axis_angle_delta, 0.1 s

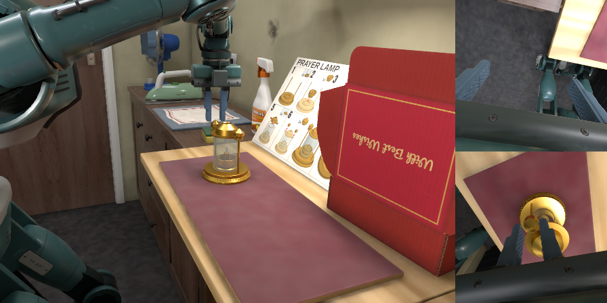R 463 36 150, -1 0 -100, 99 -11 -1, 23. L 359 323 279, 0 0 -100, 0 -100 0, 110. Base. Camera 169 -777 363, 35 87 -33, 93 -37 2

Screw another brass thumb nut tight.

right position: 0.0 0.0 0.5; rotation: 0.00 0.00 1.00 18.5; gripper: 2.8
left position: 0.0 0.0 0.0
base: 0.0 0.0 0.0
